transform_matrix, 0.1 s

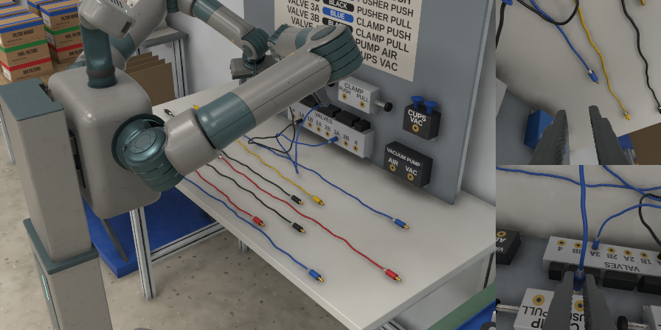R 687 -15 233, 57 5 -82, -9 100 0, 13. L 603 275 178, 19 54 -82, -94 33 0, 30. Base. Camera -313 -1286 979, 43 74 -51, 85 -52 -3
right matrix: -0.818 -0.094 0.568 0.687 -0.079 0.996 0.051 -0.015 -0.570 -0.003 -0.821 0.233; gripper: 0.013
left matrix: -0.274 -0.943 0.188 0.603 -0.774 0.332 0.539 0.275 -0.571 0.002 -0.821 0.178; gripper: 0.030
base: 0.000 0.000 0.000

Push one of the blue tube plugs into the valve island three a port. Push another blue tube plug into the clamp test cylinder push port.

right matrix: -0.817 -0.095 0.569 0.706 -0.078 0.996 0.054 -0.001 -0.572 0.000 -0.820 0.226; gripper: 0.000
left matrix: -0.096 -0.993 0.072 0.601 -0.812 0.120 0.571 0.317 -0.575 -0.003 -0.818 0.119
